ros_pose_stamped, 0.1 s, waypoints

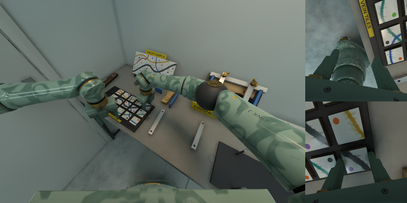R 536 34 28, -1 1 -100, 83 -56 -1, 45. L 396 207 102, -1 0 -100, 40 -92 0, 64. Base. Head 0 49. Camera 137 0 531, 65 0 -76, -1 -100 0
right_pose: {position: {x: 0.5357, y: 0.0337, z: 0.0282}, orientation: {x: -0.883, y: -0.469, z: 0.004, w: 0.006}}
right_gripper: {position: 0.0449}
left_pose: {position: {x: 0.3958, y: 0.2068, z: 0.1025}, orientation: {x: 0.979, y: 0.204, z: -0.005, w: 0.000}}
left_gripper: {position: 0.0638}
base: {forward: 0.0000, left: 0.0000, turn_left: 0.000}
head: {pan: -0.005, tilt: 0.857}

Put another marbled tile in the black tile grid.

right_pose: {position: {x: 0.5356, y: 0.0339, z: 0.0247}, orientation: {x: -0.883, y: -0.469, z: 0.002, w: 0.004}}
right_gripper: {position: 0.0549}
left_pose: {position: {x: 0.3961, y: 0.2069, z: 0.1023}, orientation: {x: 0.979, y: 0.204, z: -0.006, w: -0.001}}
base: {forward: 0.0002, left: 0.0001, turn_left: 0.000}
